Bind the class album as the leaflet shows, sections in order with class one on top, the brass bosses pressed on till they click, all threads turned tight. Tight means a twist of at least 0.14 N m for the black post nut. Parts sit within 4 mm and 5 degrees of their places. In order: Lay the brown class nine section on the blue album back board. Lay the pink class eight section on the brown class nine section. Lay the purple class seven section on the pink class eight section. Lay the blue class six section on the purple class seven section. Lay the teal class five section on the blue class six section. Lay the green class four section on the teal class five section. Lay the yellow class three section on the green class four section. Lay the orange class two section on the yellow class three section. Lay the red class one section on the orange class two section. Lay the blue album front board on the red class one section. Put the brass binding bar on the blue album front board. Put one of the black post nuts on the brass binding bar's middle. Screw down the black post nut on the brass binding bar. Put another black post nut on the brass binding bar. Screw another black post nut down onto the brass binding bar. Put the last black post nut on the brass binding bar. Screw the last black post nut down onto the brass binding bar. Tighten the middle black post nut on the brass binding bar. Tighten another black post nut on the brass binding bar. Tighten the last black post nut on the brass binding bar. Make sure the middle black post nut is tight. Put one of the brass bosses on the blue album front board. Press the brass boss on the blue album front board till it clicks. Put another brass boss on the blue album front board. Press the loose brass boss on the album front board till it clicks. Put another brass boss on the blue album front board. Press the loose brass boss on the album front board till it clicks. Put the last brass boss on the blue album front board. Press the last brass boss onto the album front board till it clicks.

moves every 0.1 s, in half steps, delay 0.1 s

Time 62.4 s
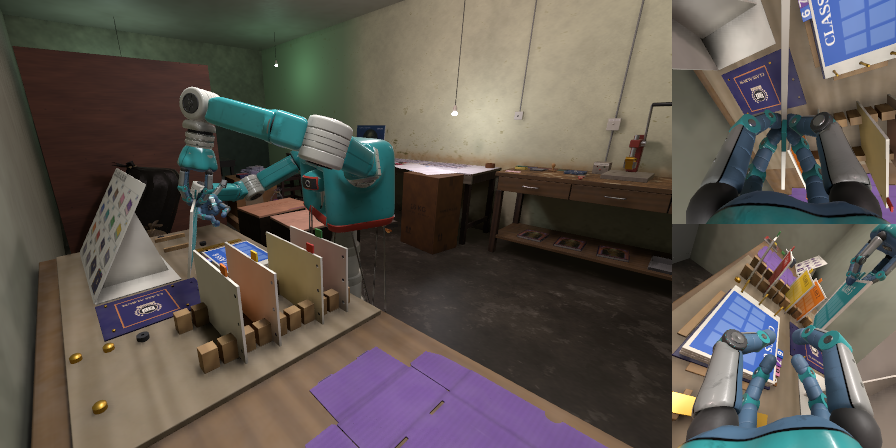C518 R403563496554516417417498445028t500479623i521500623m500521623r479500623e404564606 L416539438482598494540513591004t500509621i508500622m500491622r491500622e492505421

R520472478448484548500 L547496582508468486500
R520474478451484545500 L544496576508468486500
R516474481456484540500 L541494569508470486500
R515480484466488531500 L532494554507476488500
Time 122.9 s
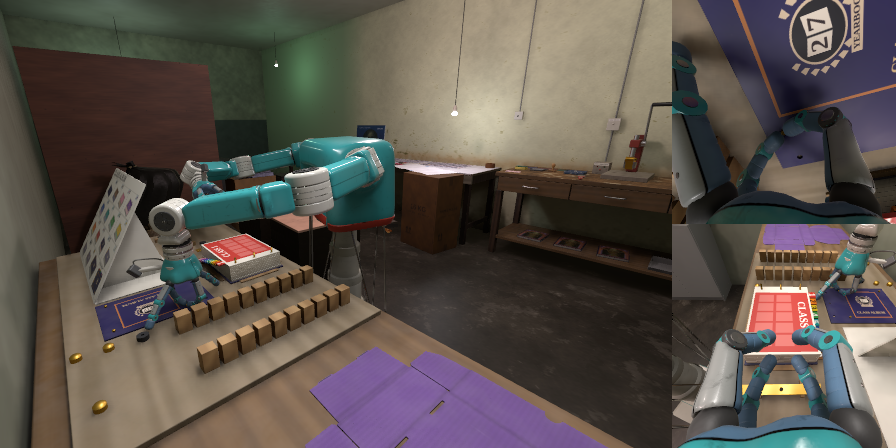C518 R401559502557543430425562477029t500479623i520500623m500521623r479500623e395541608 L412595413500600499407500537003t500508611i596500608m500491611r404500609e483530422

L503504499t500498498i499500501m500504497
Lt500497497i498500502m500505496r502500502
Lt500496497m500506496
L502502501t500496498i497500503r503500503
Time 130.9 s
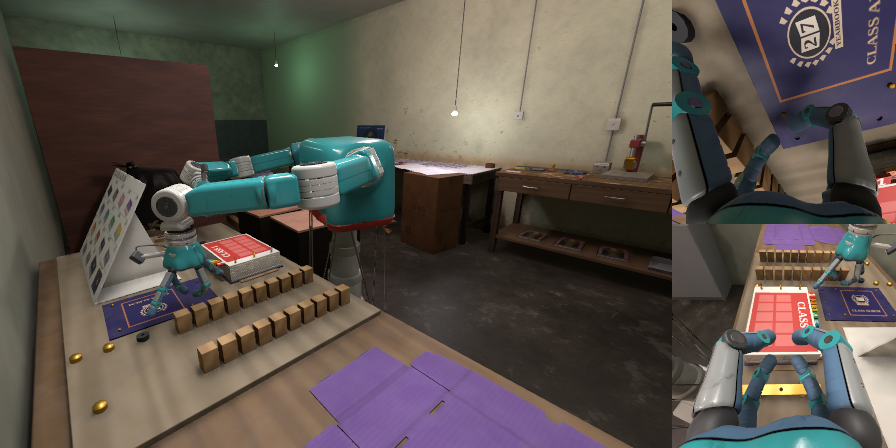C518 R401559502557543430425562477029t500479623i520500623m500521623r479500623e395541608 L416589413501600500408501540017t500515611i596500609m500485611r406500610e487527420

L502522501r497500497
L502514501
L502506501
Lr498500498
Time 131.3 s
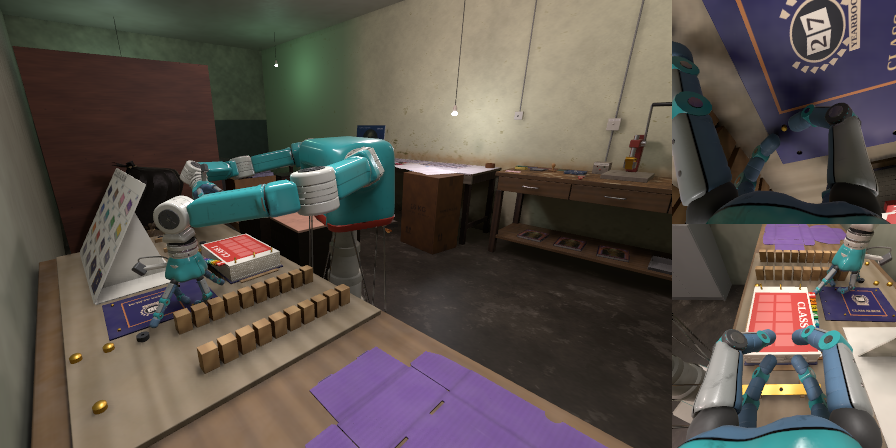C518 R401559502557543430425562477029t500479623i520500623m500521623r479500623e395541608 L416595413501600500408501539017t500515611i596500609m500485611r406500610e487530420

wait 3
L502498501
L502500501
L502502501
L500502500
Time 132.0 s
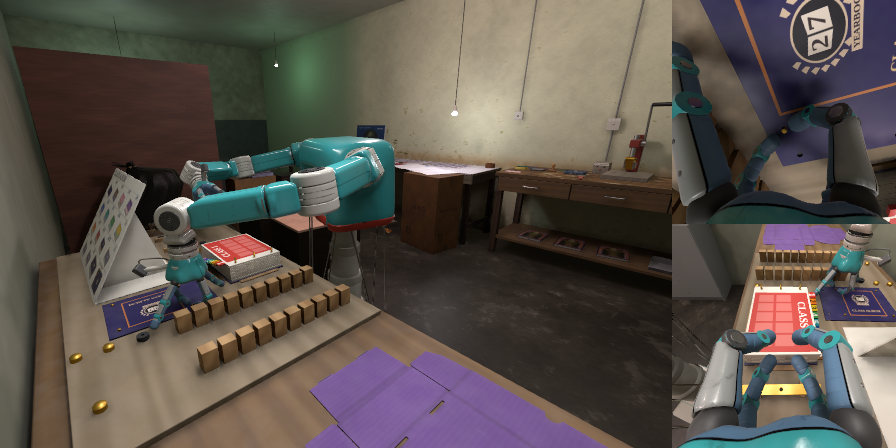C518 R401559502557543430425562477029t500479623i520500623m500521623r479500623e395541608 L416595413501600500408501539017t500515611i596500609m500485611r406500611e487530420

L502502501
L502502501t500495500m500505500
hold
hold
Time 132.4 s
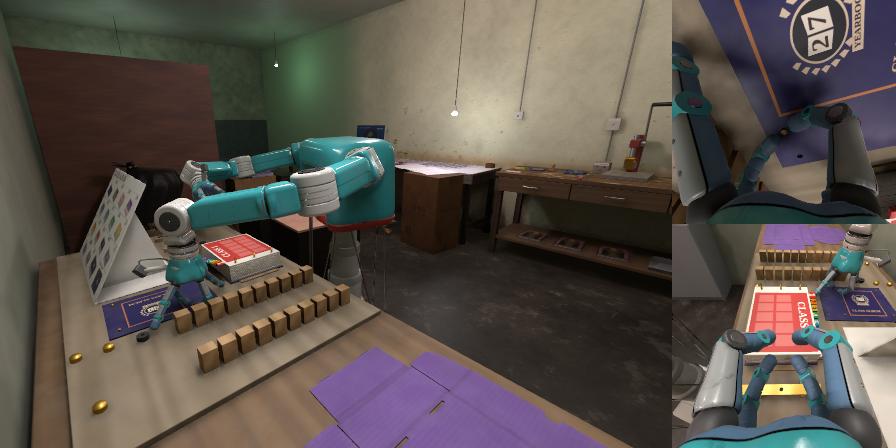C518 R401559502557543430425562477029t500479623i520500623m500521623r479500623e395541608 L416595413500600500408501539015t500514611i596500609m500486611r406500611e487530421

L502502501t500496501m500504501
Lt500496501m500504501
Lt500496501m500504501
Lt500499500m500501500
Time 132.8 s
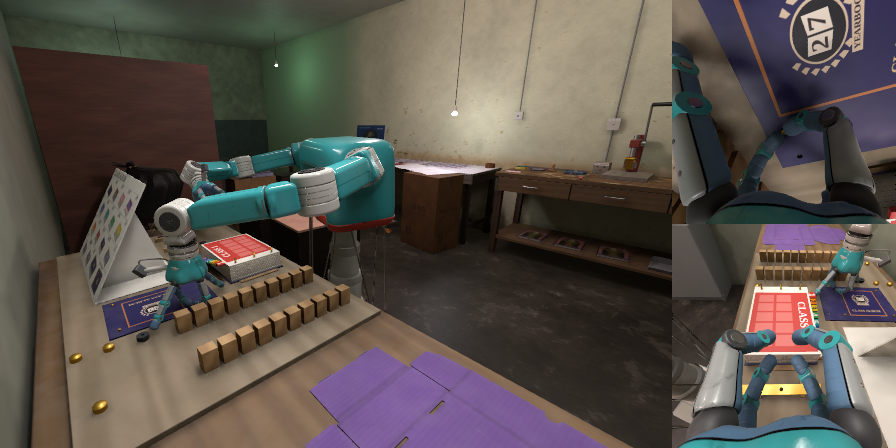C518 R401559502557543430425562477029t500479623i520500623m500521623r479500623e395541608 L415595413500600500408500539003t500508611i596500609m500491611r406500611e486530421

Lt500497497i498500502m500505496r499500499
Lt500496497i497500503m500506496
Lr500500499
hold
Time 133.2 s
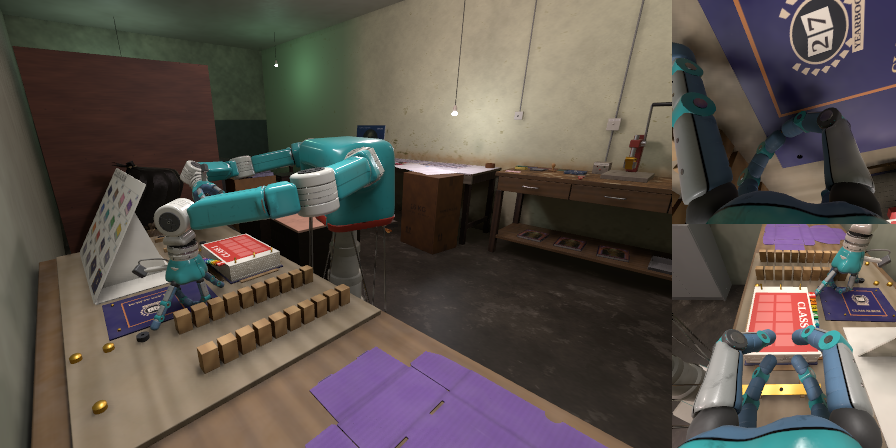C518 R401559502557543430425562477029t500479623i520500623m500521623r479500623e395541608 L415596413500600500408501539001t500507610i594500610m500492610r407500612e486530421

hold
Lr498500499
hold
hold
hold
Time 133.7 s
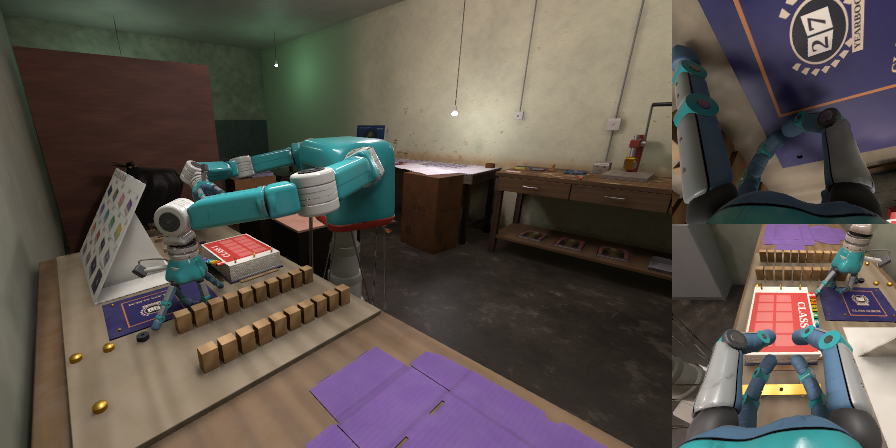C518 R401559502557543430425562477029t500479623i520500623m500521623r479500623e395541608 L415596413500600500408501539001t500507610i593500611m500492610r408500612e486530421

L503504499r501500500
hold
Lr502500501
L502502501
hold
hold
hold
L503504499
hold
hold
L503502499
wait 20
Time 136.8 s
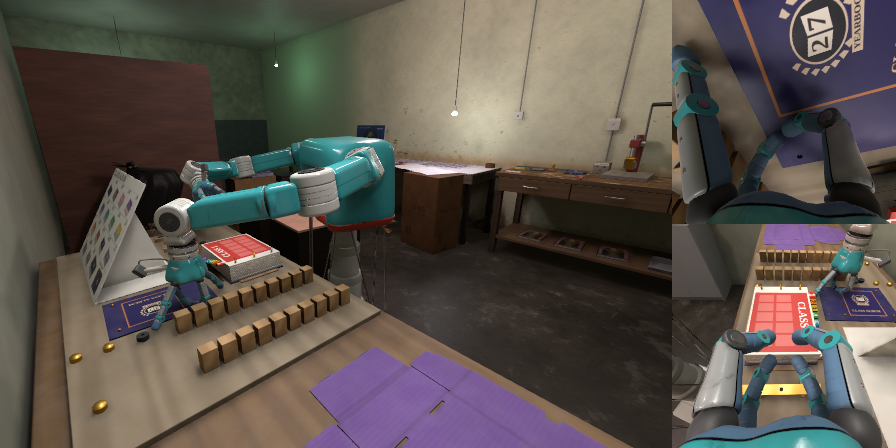C518 R401559502557543430425562477029t500479623i520500623m500521623r479500623e395541608 L415596413500600500408500539001t500507610i593500611m500492610r409500613e486530421

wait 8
Lr501500501
hold
hold
Li499500501
hold
hold
Lt500498499m500503498
Lt500500499i501500499m500501500
Lt500502500m500498500
Lt500503500m500497500
L502502501t500504500i501500499m500495500
Lm500496501
Lt500503501m500496501
Lt500503502m500496502
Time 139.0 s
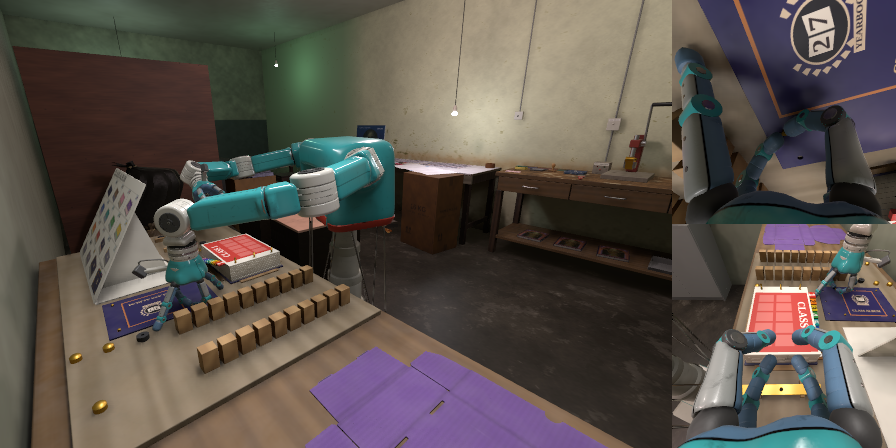C518 R401559502557543430425562477029t500479623i520500623m500521623r479500623e395541608 L415596413500600500408501539007t500510609i591500613m500489609r410500614e486531421

hold
Lt500503502
Lm500497502
hold
Lm500497503
Lt500502503
Lm500497503
hold
L502504501t500497502i506500495m500503502r493500495
L502506501t500496501m500504501
L504510500t500496500
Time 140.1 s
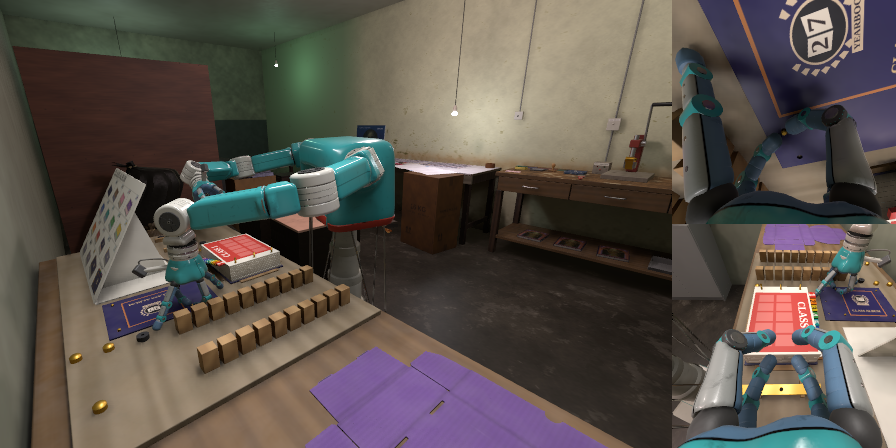C518 R401559502557543430425562477029t500479623i520500623m500521623r479500623e395541608 L415595413500600500408500539010t500511611i591500613m500488611r408500612e486530421

L504510500t500495500m500505500
Lt500499501m500504501
L502510501t500499499m500503498
Lt500498498i498500501m500504497r501500501
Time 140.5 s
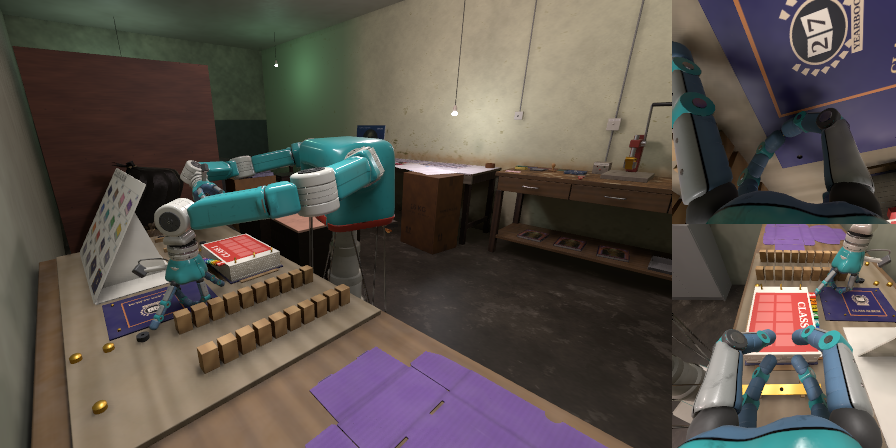C518 R401559502557543430425562477029t500479623i520500623m500521623r479500623e395541608 L415596413500600500408500539001t500507611i596500608m500492611r404500609e486530421

Lt500496498i498500502m500505497
L504510502t500497499i497500502r502500501
Li496500503r502500501
Lt500496498m500507497r502500501
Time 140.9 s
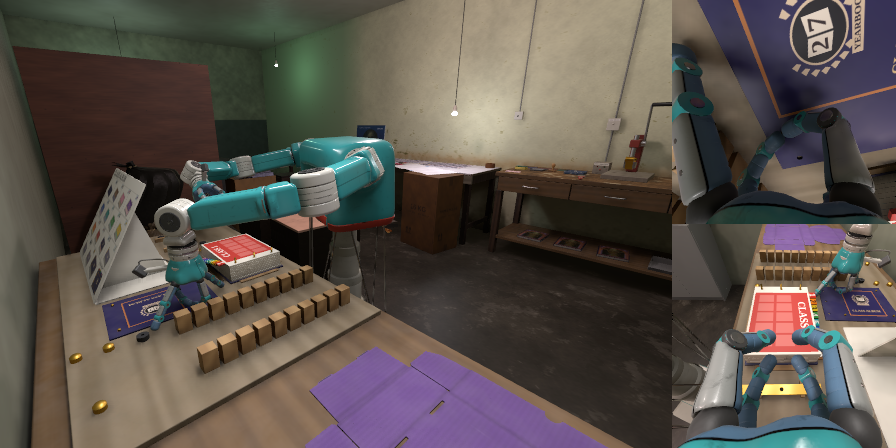C518 R401559502557543430425562477029t500479623i520500623m500521623r479500623e395541608 L415596413500600499408500539002t500507610i593500611m500492610r407500611e486531421

L504512500i496500503r504500503
Lt500495498m500508496r503500502
hold
Lt500494497i497500502m500510495r503500502
Lt500493496i497500502m500511494
hold
Lt500492495i496500502m500512492r502500502
L504510502
Lt500491494i497500502m500513491r503500502
Lm500514490r505500503
L504512500t500490493m500515489
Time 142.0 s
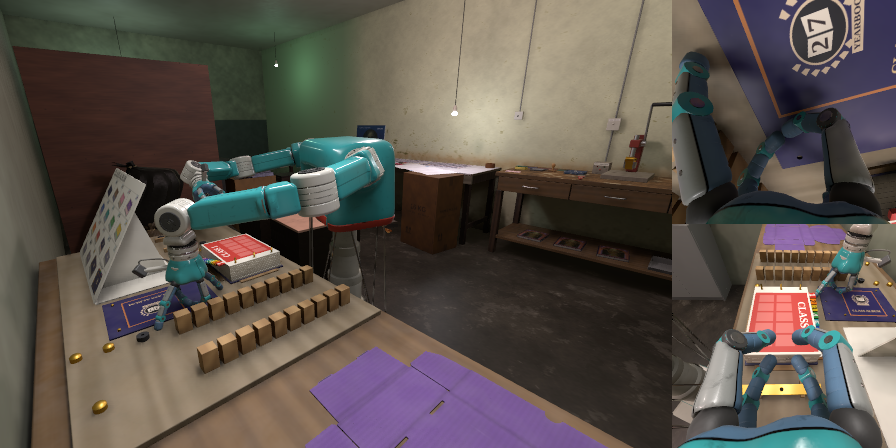C518 R401559502557543430425562477029t500479623i520500623m500521623r479500623e395541608 L415596413500600499408500539001t500506610i587500615m500492610r413500615e486531421

hold
Lt500490492i496500503m500516487r505500503
hold
Lt500489491i495500503m500518486
hold
Lt500488490i494500503m500519484r505500503
hold
Lt500487489m500520483r506500503
Li495500503m500521482
L504510500t500486488m500521481
L504506500
L504502500t500485487m500522480r504500503
L504498502
L504494502
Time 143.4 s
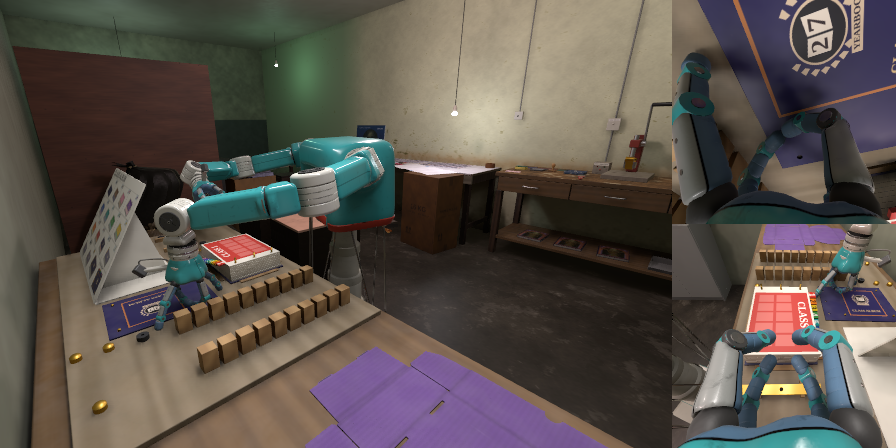C518 R401559502557543430425562477029t500479623i520500623m500521623r479500623e395541608 L415596413500600500408500539001t500506610i586500615m500492610r414500616e487530421

L502490501i495500503r506500503
L503490499
L502492501i495500503m500522478r505500503
L502494501
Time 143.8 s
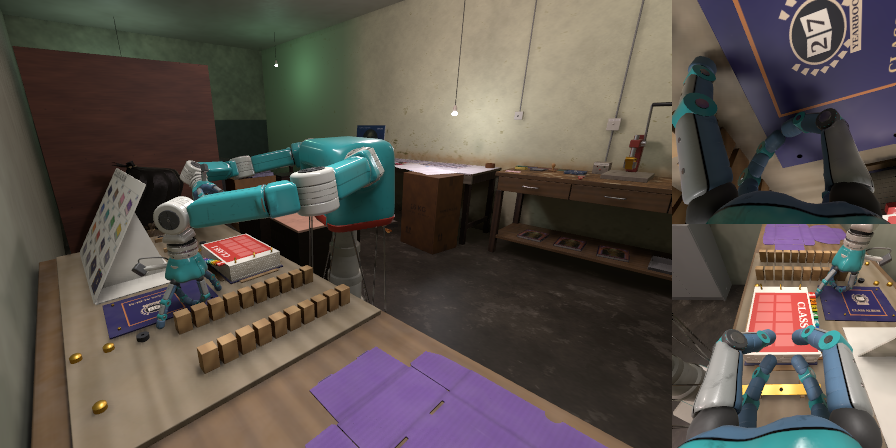C518 R401559502557543430425562477029t500479623i520500623m500521623r479500623e395541608 L416595413501600500408501539001t500506611i582500618m500492611r419500619e487530420

Li496500502r503500502
Li496500502r504500502
L502492501500500504500
L502484501501500509500
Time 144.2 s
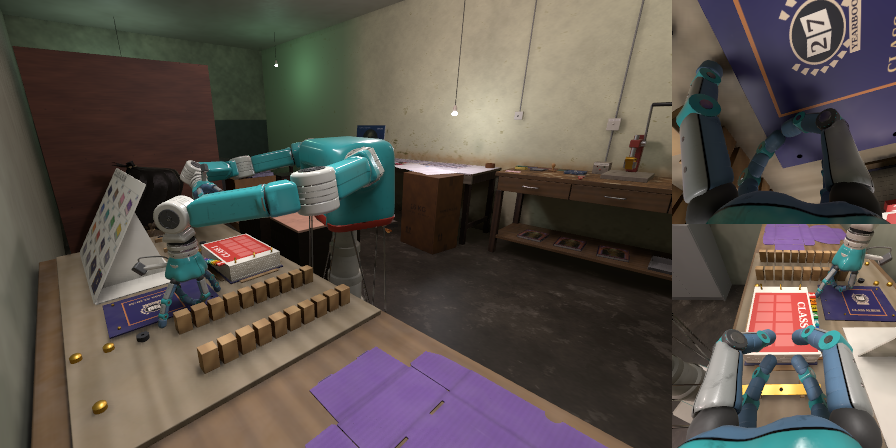C518 R401559502557543430425562477029t500479623i520500623m500521623r479500623e395541608 L416594413500600500408501539001t500506611i578500620m500492611r423500621e487530420

L504478500504500512500
L504476502503500514500
L502474501502502516500
L503476499502502516500
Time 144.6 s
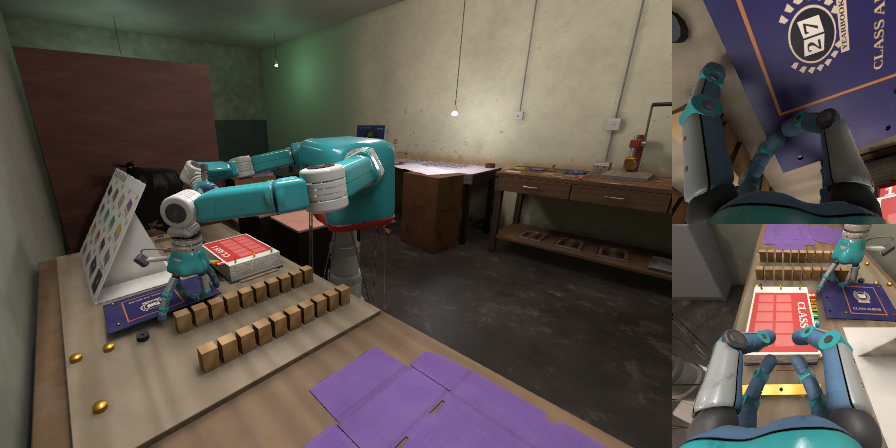C518 R401559502557543430425562477029t500479623i520500623m500521623r479500623e395541608 L416590413491600501409491540000t500507612i577500621m500493610r424500622e491528418

L504474500504500517500t500484484i499500501m500520480
L504474502505500515500
L504474502503500514500
L502476501503500514500
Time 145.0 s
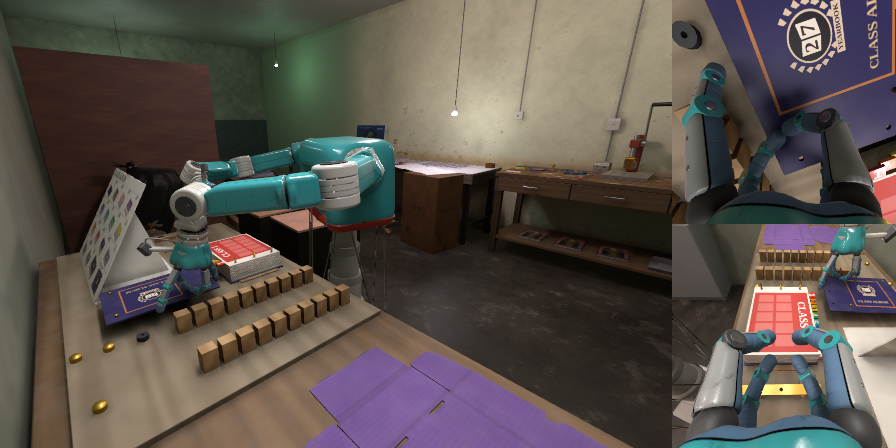C518 R401559502557543430425562477029t500479623i520500623m500521623r479500623e395541608 L416585413480598504410480540000t500507612i576500622m500493610r424500622e498526416

L503482499502500512500
L502490501
hold
hold
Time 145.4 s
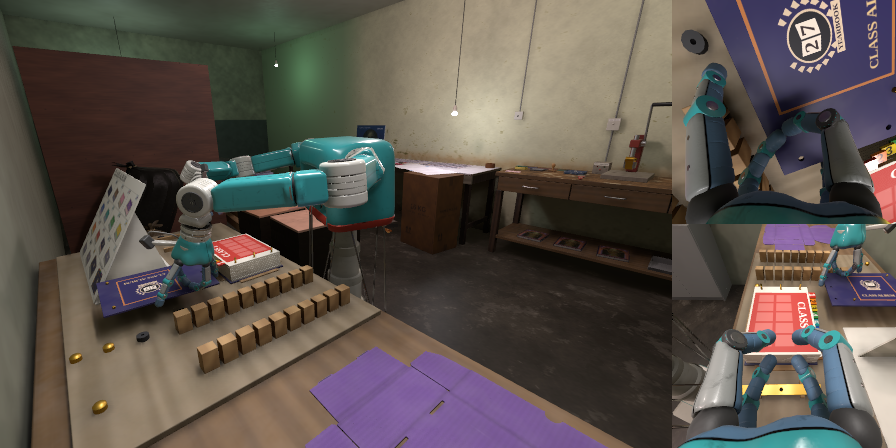C518 R401559502557543430425562477029t500479623i520500623m500521623r479500623e395541608 L416583413474597505412475540000t500507612i576500622m500493610r424500622e501525416

L502496501
L513486501
L529468499
L544448498
L554432500501502503500t500484482m500520481
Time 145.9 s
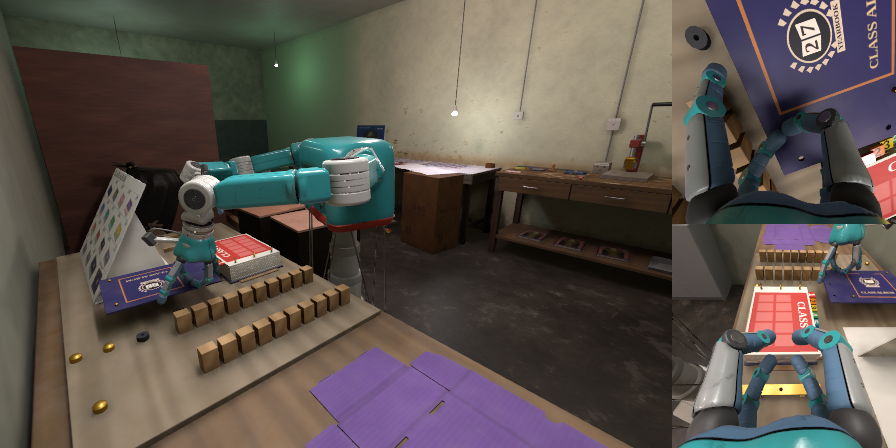C518 R401559502557543430425562477029t500479623i520500623m500521623r479500623e395541608 L418580413474597505412475540000t500507612i576500622m500493610r424500622e504523415

L543438511502512501500
L520464525500524500500
L499486539498534499500
L493496545498536499500
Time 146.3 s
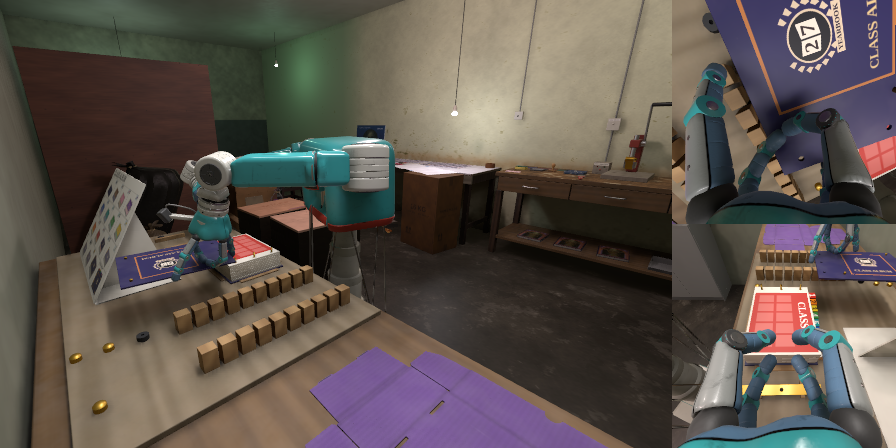C518 R401559502557543430425562477029t500479623i520500623m500521623r479500623e395541608 L426569415474596507416474547000t500507612i576500622m500493610r424500622e512517415

L491496544500536500500
L493496543500536500500
L491496544500536500500
L491496544500536500500
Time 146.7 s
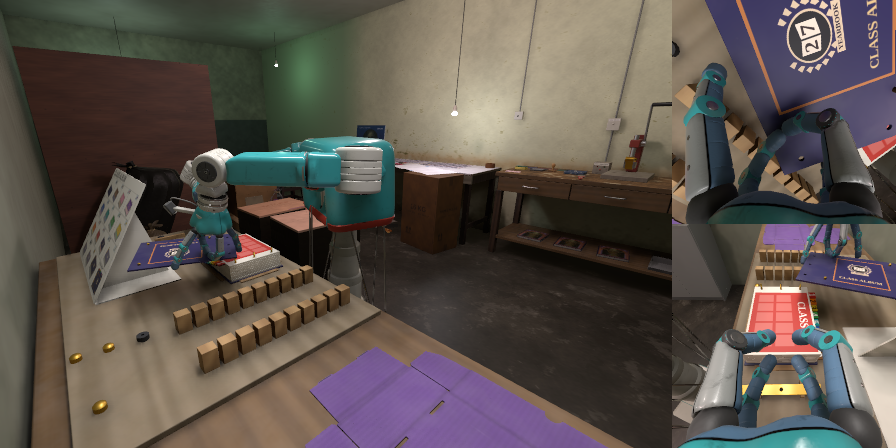C518 R401559502557543430425562477029t500479623i520500623m500521623r479500623e395541608 L424569424478597513431475568000t500507612i576500622m500493610r424500622e508519415

L491496544500536500500
L491496544500536500500m500520482
L493496545500536500500
L492498542500536500500
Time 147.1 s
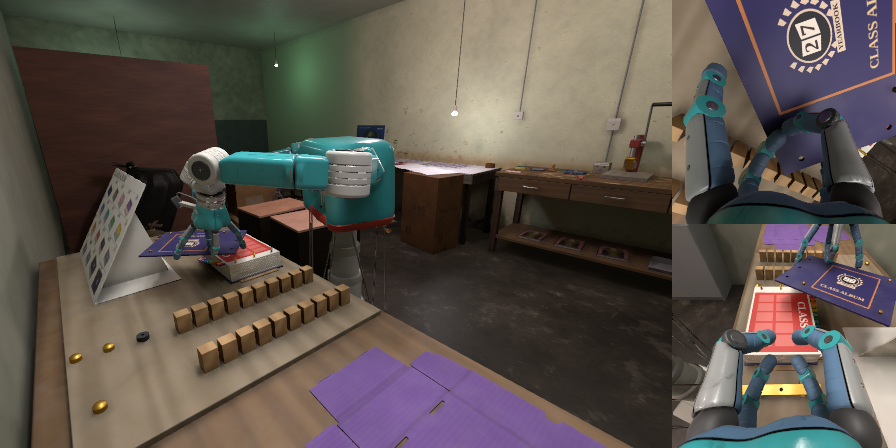C518 R401559502557543430425562477029t500479623i520500623m500521623r479500623e395541608 L422569434483597518452476584000t500507612i576500622m500493610r424500622e503520416

L492498542500536500500
Re500500500 L491496544500536500500e469500507
L493496545500536500500
L493496545500536500500
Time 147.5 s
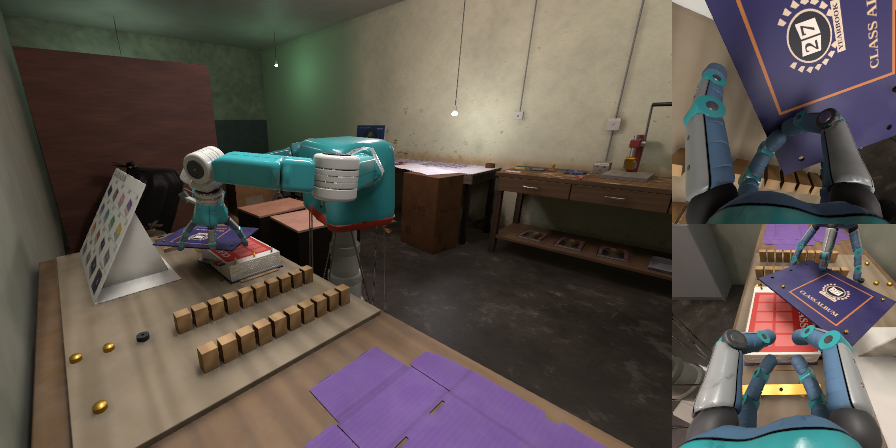C518 R401559502557543430425562477029t500479623i520500623m500521623r479500623e395541608 L420569443489597522476476594000t500507612i576500622m500493610r424500622e496522417

L491498544500536500500
L492496542500536500500t500483481m500519483
L492496542500536500500
L493496545500536500500
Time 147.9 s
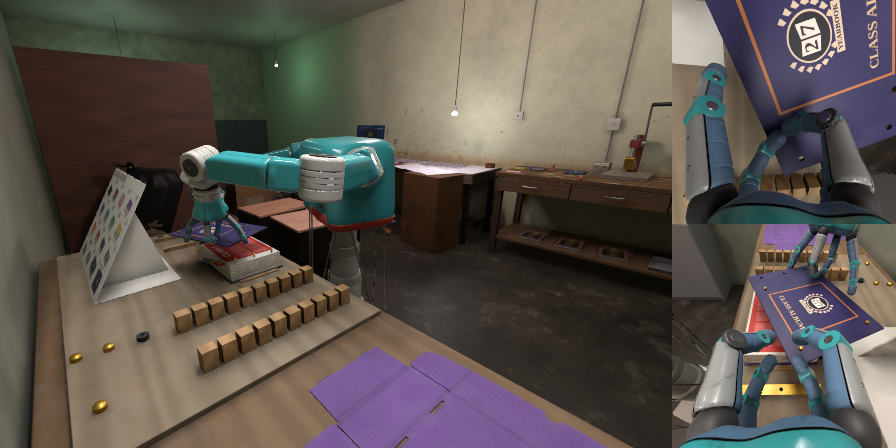C518 R401559502557543430425562477029t500479623i520500623m500521623r479500623e395541608 L418569452496597523502477597000t500507612i576500622m500493610r424500622e489523419

L492504540498534499500
L494516536500534500500
L496526526500528500500
L499536513500520500500
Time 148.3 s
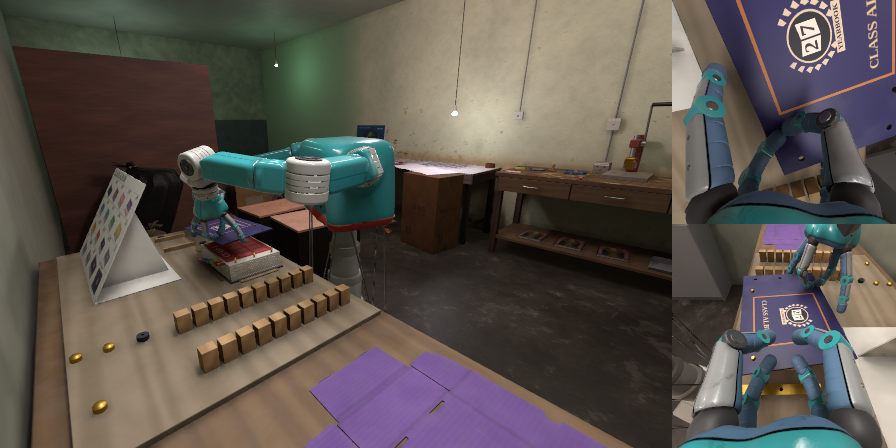C518 R401559502557543430425562477029t500479623i520500623m500521623r479500623e395541608 L416571461502597523528477593000t500507612i576500622m500493611r424500622e482525423

L500530504500512500500
L502514501
hold
L502496501
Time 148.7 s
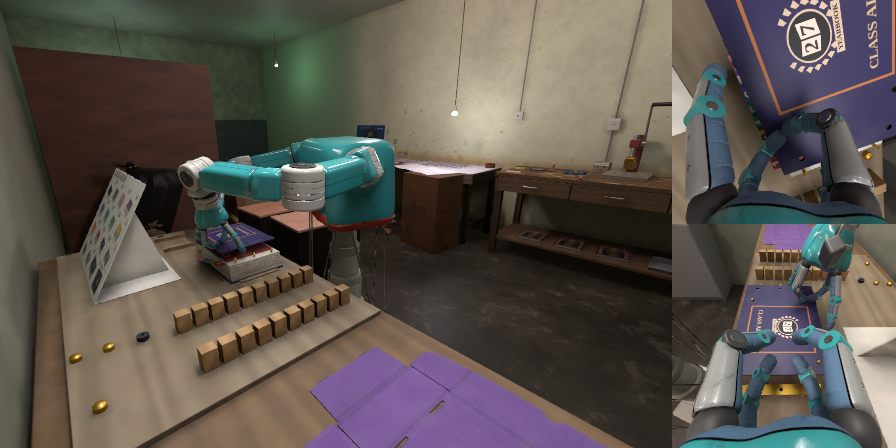C518 R401559502557543430425562477029t500479623i520500623m500521623r479500623e395541608 L415577463505597522537477590000t500507612i576500622m500493611r424500622e480528424

hold
L507496494
L515492480501498503500t500483480m500519484
L519492475
L520494478499498502500
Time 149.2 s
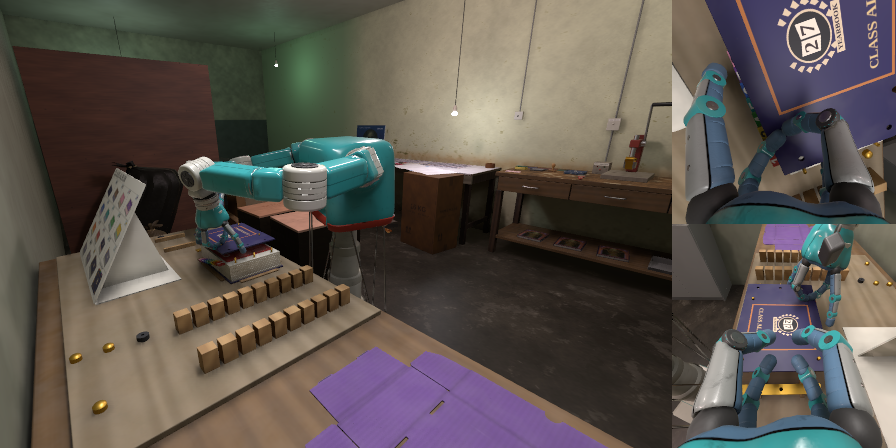C518 R401559502557543430425562477029t500479623i520500623m500521623r479500623e395541608 L417577461504597523537477590000t500507612i576500622m500493611r424500622e482528423

L517496485
L515496484
L515498484
L515500484
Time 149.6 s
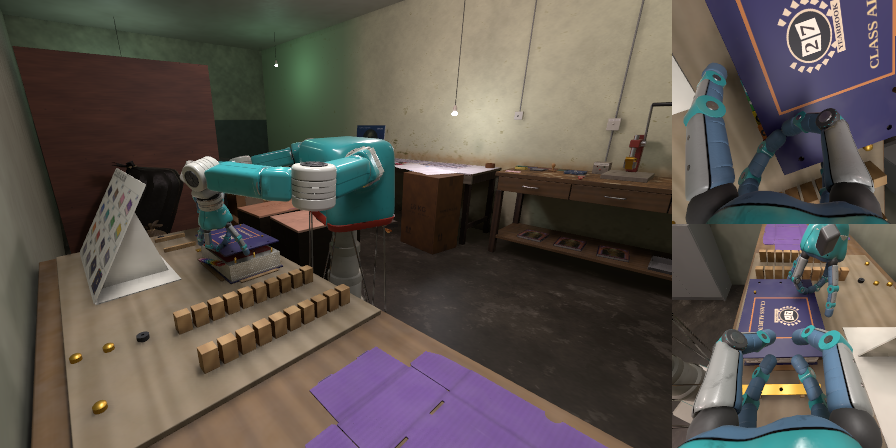C518 R401559502557543430425562477029t500479623i520500623m500521623r479500623e395541608 L420577457503597522536478591000t500507612i576500622m500493611r424500622e486527420

L513502490
L507504494
L503506499
L502506501t500483479m500518485
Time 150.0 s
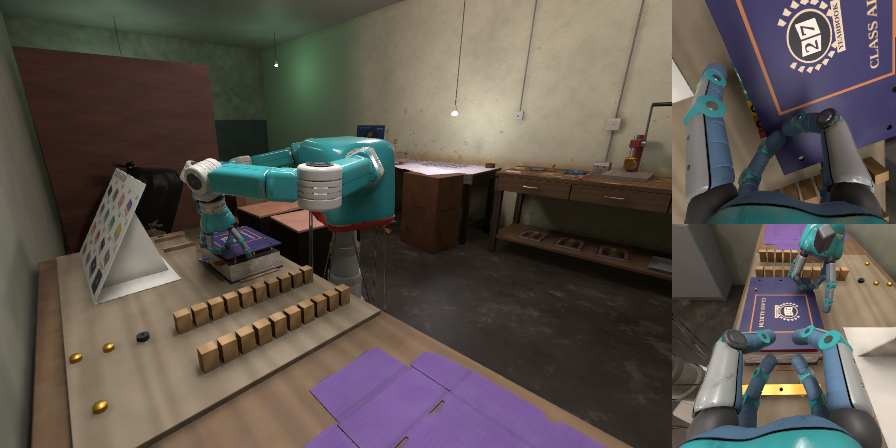C518 R401559502557543430425562477029t500479623i520500623m500521623r479500623e395541608 L422578454503597522536478591000t500507612i576500622m500493611r424500622e489527419

L502508501
L502508501
L502506501
hold
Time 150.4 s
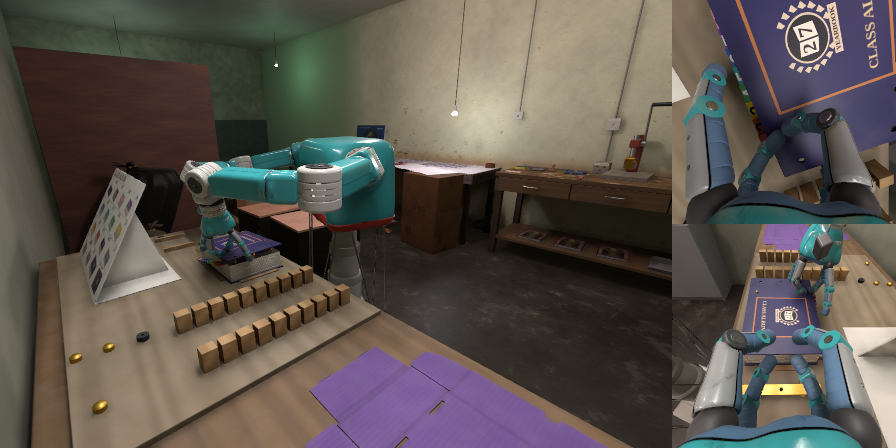C518 R401559502557543430425562477029t500479623i520500623m500521623r479500623e395541608 L422580454503597522536478591000t500506612i576500622m500493611r424500622e489528419

hold
hold
L502492501
L502486501
L503480499
